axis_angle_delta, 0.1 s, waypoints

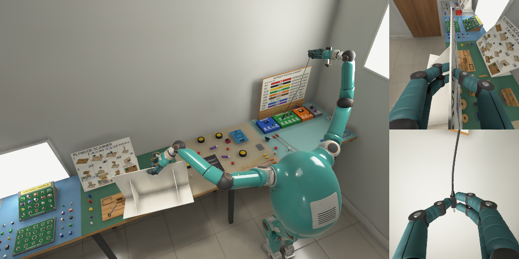R 546 -370 1536, 93 32 -19, -33 94 -7, 5, tips 0 -12 144, 12 10 146, -12 10 146. L 287 849 1217, 15 77 -62, 98 -18 2, 0, tips 0 5 145, 12 -11 145, -12 -7 145. Base. Camera -694 841 2305, 72 -21 -66, -34 -94 -8

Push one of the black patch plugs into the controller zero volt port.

right position: 0.0 0.1 0.1; gripper: 0.0; thumb: 0.0 2.8 -1.6; index: 0.0 -2.6 -1.5; middle: 0.0 -2.5 -1.4
left position: -0.1 0.0 0.0; thumb: 0.0 -2.6 -1.7; index: 0.0 2.2 -1.1; middle: 0.0 2.7 -1.7
base: -0.3 -2.5 0.1
